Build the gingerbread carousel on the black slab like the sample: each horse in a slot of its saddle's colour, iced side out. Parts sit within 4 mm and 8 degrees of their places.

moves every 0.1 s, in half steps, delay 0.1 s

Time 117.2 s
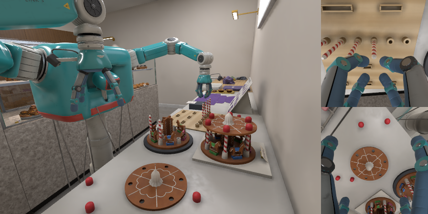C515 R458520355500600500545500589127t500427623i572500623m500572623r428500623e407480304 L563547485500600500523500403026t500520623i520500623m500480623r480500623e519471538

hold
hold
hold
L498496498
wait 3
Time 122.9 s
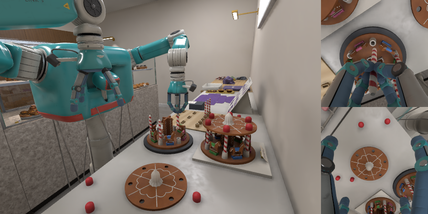C515 R458520355500600500545500589127t500427623i572500623m500572623r428500623e407480304 L516546411500600500481500402004t500507622i508500623m500489623r491500623e524470480

L502530502503500495500
L500540502
L498540500502500500500
L498532502
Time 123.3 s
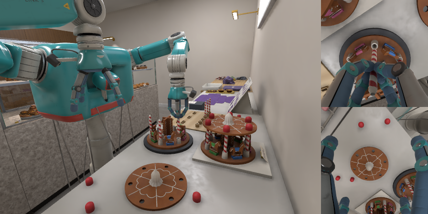C515 R458520355500600500545500589127t500427623i572500623m500572623r428500623e407480304 L517553411502600501481502402004t500507622i508500623m500489623r491500623e524473478

L498520500t500490494i481499487r518499488
L498514500i481499487r518499488
L498510500i481499487m500520487r518499488
L500508502i481499488r518499488
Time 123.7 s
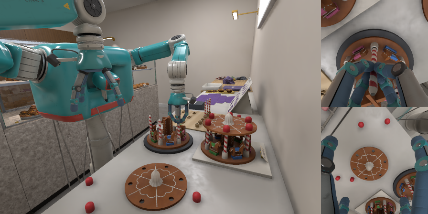C515 R458520355500600500545500589127t500427623i572500623m500572623r428500623e407480304 L517558411501600502481502402004t500507622i508500623m500489623r491500623e524476477

L500506502i481499488r518499489
L498502500i481499488r518499488
Li481499488r518499488
Li481498488r518498488
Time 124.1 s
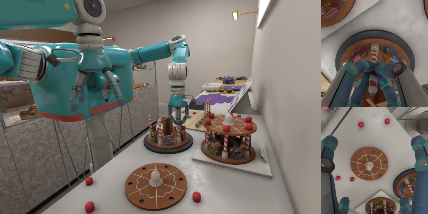C515 R458520355500600500545500589127t500427623i572500623m500572623r428500623e407480304 L517560411501600502481502402004t500507622i508500623m500489623r491500623e524477477

Li481498487r518498488
L498498502i481498487r518498488
L498504502i481498487r518498488
L498512500i481498488r518498489
L498514500i481498488r518498488
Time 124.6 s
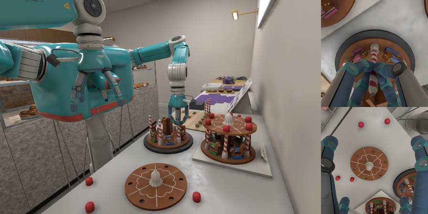C515 R458520355500600500545500589127t500427623i572500623m500572623r428500623e407480304 L517560411501600502481502402004t500507622i508500623m500489623r491500622e524478477

L498510500i481498488r518498488
L498504500i481498487r518498488
Li481498487r518498488
Li481498487r518498488
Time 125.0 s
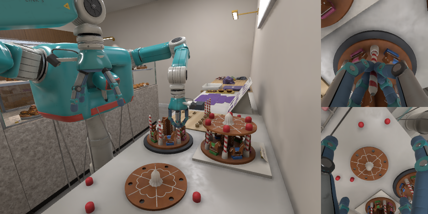C515 R458520355500600500545500589127t500427623i572500623m500572623r428500623e407480304 L517563411501600502481502402004t500507622i508500623m500489623r491500622e524479476

Li481498488r518498488
Lt500492496i486499491m500515491r514499492
L498500500t500497499i495499498m500505498r505499498
L498502500t500501500i501500500m500499500r499500500
Lt500502500i502500500m500498500r498500500
Lt500503499i503500499m500497499r497500499
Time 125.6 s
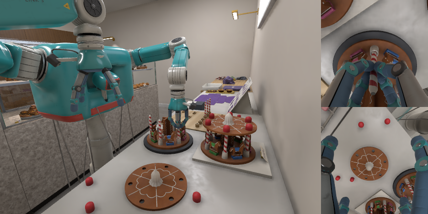C515 R458520355500600500545500589127t500427623i572500623m500572623r428500623e407480304 L517563411501600502481502402006t500508623i510500623m500488623r490500623e524480476

Lt500504499i504500499m500496499r496500499
Lt500509500i509500500m500491500r492500500
Lm500494501
L500496502t500507501
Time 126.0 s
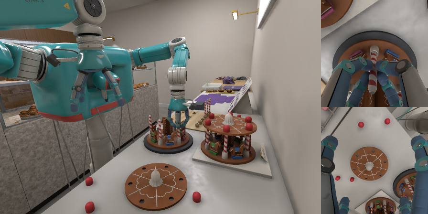C515 R458520355500600500545500589127t500427623i572500623m500572623r428500623e407480304 L517563411501600502481502402015t500513622i514500622m500484622r486500622e524480476

L500480502
L498462500
L498440500r499500500
L504430507e497456515
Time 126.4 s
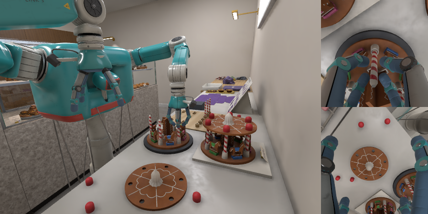C515 R458520355500600500545500589127t500427623i572500623m500572623r428500623e407480304 L517560411501600502481502402026t500520623i520500623m500480623r481500623e524478477

L522438536
L541458569500496500500
L553476591500492500500
L557488597500488500500
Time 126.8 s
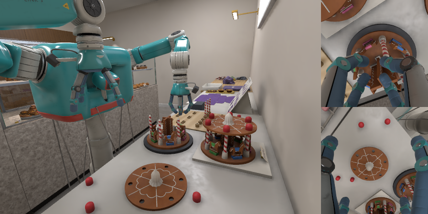C515 R458520354500600500545500589127t500427623i572500623m500572623r428500623e407480304 L521548418502600502482502402026t500520623i520500623m500480623r480500623e525470486

L556494595500484500500
L556494595500484500500
L556494595498484500500e493494587
L556496595498484500500e489494584
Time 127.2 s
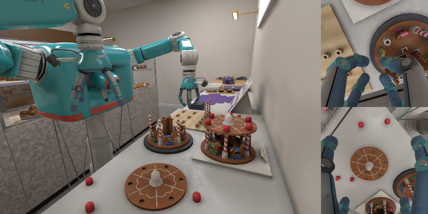C515 R458520355500600500545500590127t500427623i572500623m500572623r428500623e407480304 L534546439501600501492501400026t500520623i520500623m500480623r480500623e527468506

L556494595500484500500e486498579
L556494595500482500500e484502573
L558494594500482500500e482504569
L559496596500484500500e480504561
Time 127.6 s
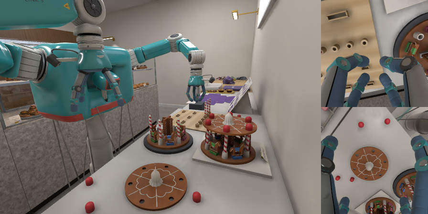C515 R458520355500600500545500589127t500427623i572500623m500572623r428500623e407480304 L546546459501600500505500400026t500520623i520500623m500480623r480500623e524468524

L557496597500484500500
L558494592500484500500
L558496592500486500500
L553498589500488500500
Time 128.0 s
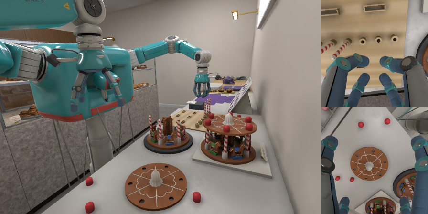C515 R458520355500600500545500589127t500427623i572500623m500572623r428500623e407480304 L559545479500600500517500401026t500520623i520500623m500480623r480500623e519469536

L541504569500492500500
L528510545
L513508522
hold
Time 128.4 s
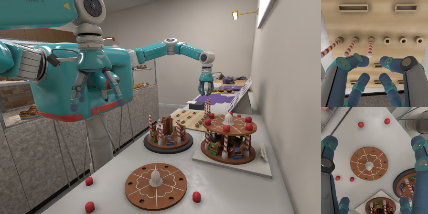C515 R458520355500600500545500589127t500427623i572500623m500572623r428500623e407480304 L568547494500600500523500403026t500520623i520500623m500480623r480500623e517471542

hold
hold
L498516500
L498538500
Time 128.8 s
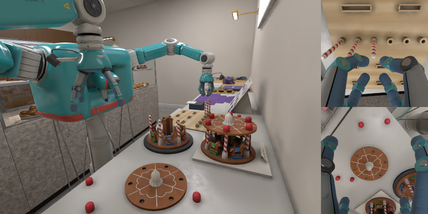C515 R458520355500600500545500589127t500427623i572500623m500572623r428500623e407480304 L569547495500600500522500403026t500520623i520500623m500480623r480500623e517472542

L496556501500500498500
L496562501e510518490
L498556500
L500544500
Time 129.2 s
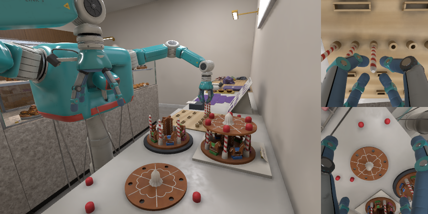C515 R458520355500600500545500589127t500427623i572500623m500572623r428500623e407480304 L569560495501600500522500403026t500520623i520500623m500480623r480500623e519475540

L498534500
L498524502
L498512502
hold
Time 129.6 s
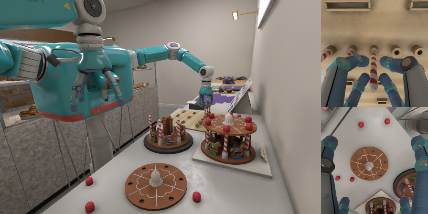C515 R458520355500600500545500589127t500427623i572500623m500572623r428500623e407480304 L569567495501600500522500403026t500520623i520500623m500480623r480500623e521479539

hold
Lt500496500i496500500m500505500r504500500
Lt500495500i495500500
Lt500495500i495500500m500506500r504500500
Lt500495500i495500500m500506500r505500500
Lt500495500i495500500m500506500r505500500
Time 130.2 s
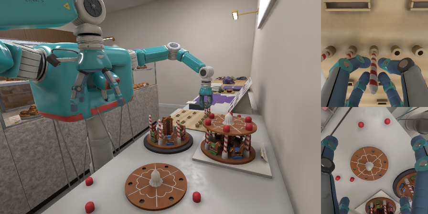C515 R458520355500600500545500589127t500427623i572500623m500572623r428500623e407480304 L569567495501600500522500403018t500515623i516500623m500484624r484500623e521479539

Lt500495500i495500500m500506500r505500500
Lt500495500i494500500m500506499r505500500
Lt500495500i494500500m500507499r505500500
Lt500500499i494500500m500501499r505500500
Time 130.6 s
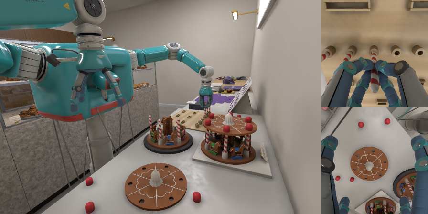C515 R458520355500600500545500589127t500427623i572500623m500572623r428500623e407480304 L569567495501600500522500403007t500511623i511500624m500489624r489500623e521479539

Lt500497498i495500497m500506497r504500498
Lt500491495i488500492m500514492r511500493
Lt500486492i481500487m500520487r518500488
L498496500t500485491i480500486m500521486r519500487
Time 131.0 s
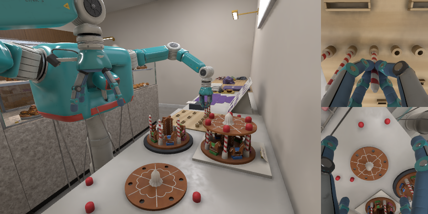C515 R458520355500600500545500589127t500427623i572500623m500572623r428500623e407480304 L569567495501600500522500403006t500510623i509500624m500491624r490500624e521479539

L498480500t500486492i480500487
L498460498
L493440493m500520487
L479432486i481500488
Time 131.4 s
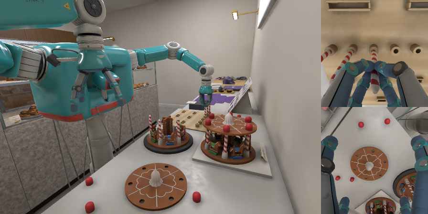C515 R458520355500600500545500589127t500427623i572500623m500572623r428500623e407480304 L569563495501600500522500403004t500509623i509500623m500491623r491500623e520477539

L451436469500506500500
L425448452500512500500
L411464443500514500500
L406478440500516500500e498476490
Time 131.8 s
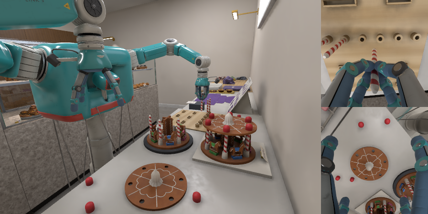C515 R458520355500600500545500589127t500427623i572500623m500572623r428500623e407480304 L559551489501600500518499402004t500509623i509500623m500491623r491500623e517471543

L406486438500516500500
L403486436500518502500
L404486438500518502500
L406484438500516500500
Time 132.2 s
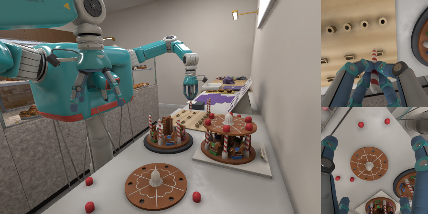C515 R458520355500600500545500589127t500427623i572500623m500572623r428500623e407480304 L539548475502600500506500400004t500509623i509500623m500491623r491500623e517467540

L406484440500516500500
L404484438498518500500e519484441
L404486438498518502500e518482431
L406486438500516502500
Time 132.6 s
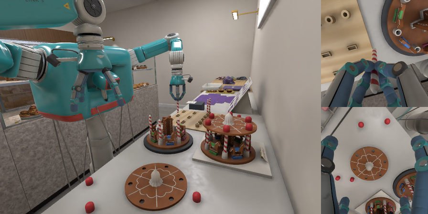C515 R458520355500600500545500589127t500427623i572500623m500572623r428500623e407480304 L519545462502600500493500400004t500509623i509500623m500491623r491500623e521464530

L408490439500514500500
L411496443500512500500
L432508459
L460520475
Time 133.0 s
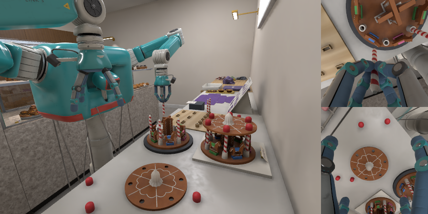C515 R458520355500600500545500589127t500427623i572500623m500572623r428500623e407480304 L499543449501600500482500402004t500509623i509500623m500491623r491500623e524462511

L482516490498502500500
hold
hold
L500498502
